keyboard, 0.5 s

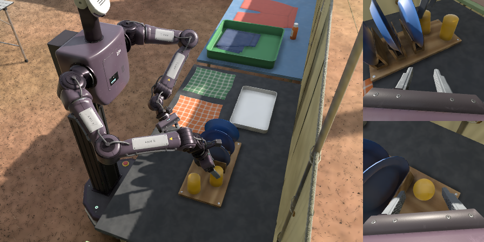R 118 1147 897, 46 88 9, 22 -1 -98, 84. L -43 1166 1092, 52 66 -54, -77 10 -63, 48. Base. Camera 1267, -2 69 72, 100 2 0

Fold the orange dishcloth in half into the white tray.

R> a62 r6 w1 k7 q17 j6 L> a15 f1 w17 i8 e18 l2
